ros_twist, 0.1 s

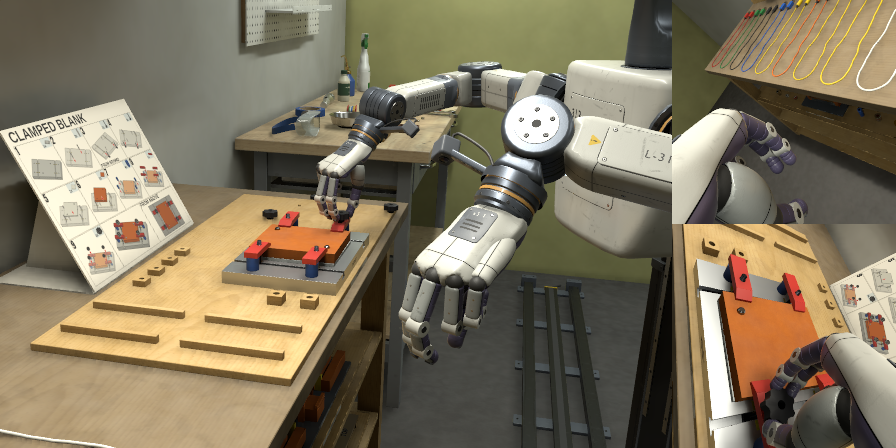R 450 -324 88, 3 2 -100, 89 46 3, 25, tips 14 27 124, 24 66 125, 7 67 125, -10 43 56, -22 42 51. L 505 413 166, 4 0 -100, -85 -53 -4, 32, tips 15 -23 124, 23 -70 126, 6 -70 125, -10 -40 66, -22 -39 59. Base. Camera 752 1081 494, -20 -94 -29, -98 20 3

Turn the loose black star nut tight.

right_twist: {linear: {x: 0.004, y: 0.004, z: -0.002}, angular: {x: -0.04, y: -0.01, z: -1.52}}
right_gripper: {position: 0.010}
right_thumb: {thumb_x: 0.000, thumb_y: 0.000, thumb_z: 0.000}
right_index: {index_x: 0.000, index_y: 0.000, index_z: 0.000}
right_middle: {middle_x: 0.000, middle_y: 0.000, middle_z: 0.000}
right_ring: {ring_x: 0.000, ring_y: 0.000, ring_z: 0.000}
right_little: {little_x: 0.000, little_y: 0.000, little_z: 0.000}
left_twist: {linear: {x: 0.000, y: 0.000, z: 0.000}, angular: {x: 0.00, y: 0.00, z: 0.00}}
left_gripper: {position: 0.032}
left_thumb: {thumb_x: 0.000, thumb_y: 0.000, thumb_z: 0.000}
left_index: {index_x: 0.000, index_y: 0.000, index_z: 0.000}
left_middle: {middle_x: 0.000, middle_y: 0.000, middle_z: 0.000}
left_ring: {ring_x: 0.000, ring_y: 0.000, ring_z: 0.000}
left_little: {little_x: 0.000, little_y: 0.000, little_z: 0.000}
cmd_vel: {linear: {x: 0.000, y: 0.000}, angular: {z: 0.00}}
